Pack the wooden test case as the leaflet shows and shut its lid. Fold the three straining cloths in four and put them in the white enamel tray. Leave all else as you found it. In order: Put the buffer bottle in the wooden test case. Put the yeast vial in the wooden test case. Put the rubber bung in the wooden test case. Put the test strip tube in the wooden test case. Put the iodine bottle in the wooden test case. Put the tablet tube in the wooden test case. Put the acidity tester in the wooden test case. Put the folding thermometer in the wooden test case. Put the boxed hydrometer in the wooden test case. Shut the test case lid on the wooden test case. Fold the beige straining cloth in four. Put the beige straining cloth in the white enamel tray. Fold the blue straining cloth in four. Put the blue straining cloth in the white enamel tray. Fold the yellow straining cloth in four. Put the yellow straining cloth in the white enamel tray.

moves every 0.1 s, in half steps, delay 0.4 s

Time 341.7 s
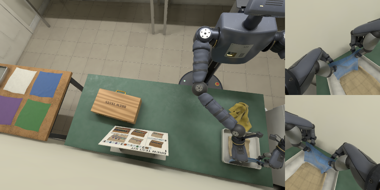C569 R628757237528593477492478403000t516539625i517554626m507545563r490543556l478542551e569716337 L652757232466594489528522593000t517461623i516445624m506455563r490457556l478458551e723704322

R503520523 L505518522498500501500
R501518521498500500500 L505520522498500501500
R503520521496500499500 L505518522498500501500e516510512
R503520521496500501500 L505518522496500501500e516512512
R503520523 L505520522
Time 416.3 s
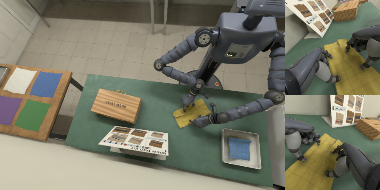C569 R565784324517593468414499450044t515506625i515587626m506543574r490540566l478539560e510732395 L574784304485593532592501540045t515494625i515412625m506456574r490459566l478461559e677722321

Rt500510500i500491500 Lt500499500
R498504500m500500497r500500497l501501497
Rt499507499i500496499m500500497r500500497
Rm500500497r500500497l500500498
Rm500500497r500501498l500500498
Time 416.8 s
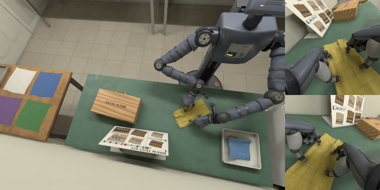C569 R565784324518593468414499450038t516510625i515581626m506543572r490540564l479539558e511733395 L574785304485593532592501540046t515495625i515412625m506456574r490459566l478461559e677723322

Rt499503500i500499500m500500499l500500499
R499504498m500500501r500500501l500500501
Rt499502500m500500502l500500502
Rm500500503r500500502 Lt500498499
Rr499500502l500500502
Rm500500502
hold
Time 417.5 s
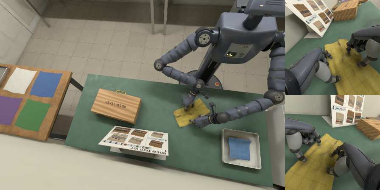C569 R565784324518593468414499450028t516517624i515575625m506543569r491541561l479540555e511733395 L574785304485593532592500540045t515494624i515412625m506456574r490459566l478461559e677722321

R498506500r500500501
Rm500500501 Lt500499501
L500506500i500501500
Rl501499501 Lt501499501
L500506502
hold
hold
Lt500499500
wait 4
Rt499505500i500497500 L500508500t499492500i500509500
Rt500509499i501493499m500500497r500500498l500501498 Lt499488500i500513500
Rt500510499i501493499r500500497
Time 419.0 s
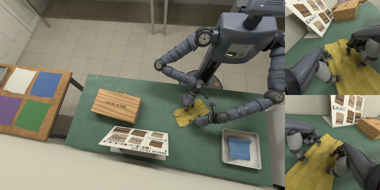C569 R565785324518593468414499450028t516517624i515575625m506543572r490541564l479539558e511733395 L574785304485593533592500540044t516494624i515413625m506456574r490459566l478461559e677723322

R499506498t499509499i500494499m500500497l501500497 Lt499490500i500505500
Rt499504500i500497500m500500497r500500497l501501498 L500508500t498498500i500502500
Rm500500497l500501498 Lt498494499i500507499m500500498r500500498l501500498
R499506498t499500500i500501501m500501498r500501498l500501498 Lt499492499i501509499m500500497r500500497
Rt498500500m500501500r500501500l500500499 Lt499491499i501508499m500500497l501500497
Rm500500502l500499501 Lt499491499i501506499m500500497r500500497
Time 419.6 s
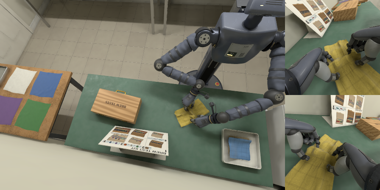C569 R565785324518593468414499450015t517526623i516567624m506543569r490540561l479540556e511733395 L574785305486593533592500540030t517486625i515425625m506456574r490459566l478461559e677723322

Rm500500503r500500502l500499502 Li500504500m500500497r500500497l501500497
Rm500500503r500500502l501499502 Lt498497500i499501500m500500497
Rr500499502l501500502 Lm500500497r500500497l500499498
Rm500500502r500499502 Lr499499498
Rt499503500i500498500 Lt498496500i500503500m500499500r499499499l499499500
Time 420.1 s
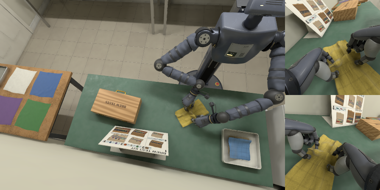C569 R565785324517593468414499450015t516526624i516567625m506544568r490541560l478540554e511733395 L574785305485593533592500540018t518478623i516435624m506456570r490460562l479461556e677723322

Rt499506499i500494499m500500498r500501498l500500499 Lt498494499i500505499m500500499r499499499l500499499
Rt499507499m500500497r500500497l500500498 Lt498493499m500499498r500499498
R498506500t499507499i500495499m500500497r500500497 Lt498494499i500505499m500500497l500499498
Ri500496499m500500497r500500497l501501498 Lm500499498r500499498
Rt499504500m500500497l501501498 Lt498496500i500503500r500499498
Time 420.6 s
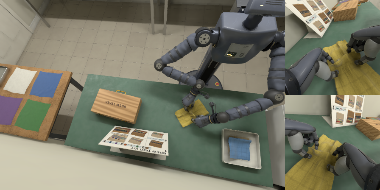C569 R565785324517593468414499450014t516526624i516567625m506544571r490540563l479540557e511733395 L574785305485593533592501540015t517477624i516437624m507456567r490459560l478460554e677723322

Ri500497500m500500497r500501498l500501498 Lm500499499l500500499
Rt499503500r500501498l500500498 Lt498496500i500503500r500499499
Rt499504499i500497499m500501498l500501498 Lt499495499i501504499
Rt499505499i501496499r499501499 Lt499495499i501505499
R498506500i501496499r499501499l500501499 Lt499495499i501504499
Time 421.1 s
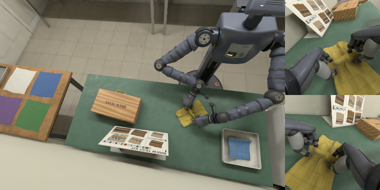C569 R565785324517593468414499450003t517534623i516559623m507544565r490541558l479541553e511733395 L574785305485593533592501540007t517470623i516443623m507455563r490458557l478459552e677723322

L500506500
Rt499503500i500497500r500501499 Lt499496500i500503500
hold
R498506500t499503499i500496499 L500508500t499496499i500504499
Rt499504499i501495499 Lt499495499i501505499
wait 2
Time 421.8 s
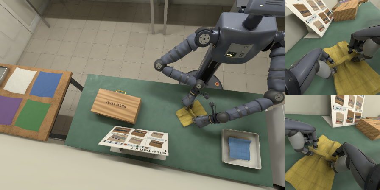C569 R565785324517593468414499450000t517539623i517556624m507545563r490543556l478542551e511733395 L574785305485593532592501540000t517465623i517447623m507455563r490457556l478459551e677723322

Rt499505499 L500510500t499494498i501506498
Ri500495498
hold
Rt499506498
R498500500 L500502500
R498490501502502499500 L502492499500504498500
R496476501502502499500t499504499i501496499 L502478499500506498500t499495499i500504499
R498466501t499501500i500499500 L502466499500506500500t499498500i500501500
R500462502502500500500t499500500m500500502r500499502l501499502 L502460499t499499500m500501502r500501502l501500501
R500460502m500500503r500499503 L500460498i500501500m500501503l501501502
R498462500m500499503r500499503l500499503 L500462498m500501504r500501503l501501503
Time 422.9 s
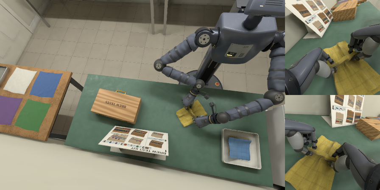C569 R565783324518593469413500450000t517540623i516555624m507545563r490543556l478542551e511733395 L574784304487593533592500538000t517464623i517449624m507455563r490457556l478459551e677723321

R498462500500498500500m500499503l500499502 L500462498t499498500
R500462500r500500501 L502462499i500502499
R500462500502498500500r500500501e495482488 L502460500e504472491
R500462500 L500460500498500500500
R500462500 L500462500
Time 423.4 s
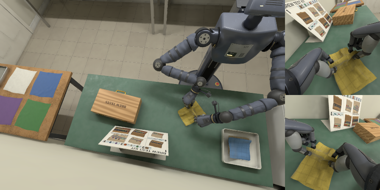C569 R564773324518594470413500450000t516539623i516555624m507544566r490542559l478541553e509730393 L574773304487593533593500537000t516464623i517448625m507456566r490458559l479460553e678718319

R500466500500498500500 L500466500
R500470500 L500468500
R500476500 L502476500m500500501
R500480500 L502482500
R500490500502498500500 L500490500r500500501
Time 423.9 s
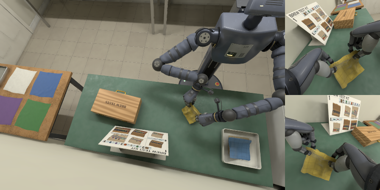C569 R564762324518594471414501449000t516539623i516555624m507543567r490541560l478540554e508726391 L574763304487594532593500537000t516464624i517448625m507456567r490458560l479460554e680711317

L500496500
R500500500
hold
hold
hold
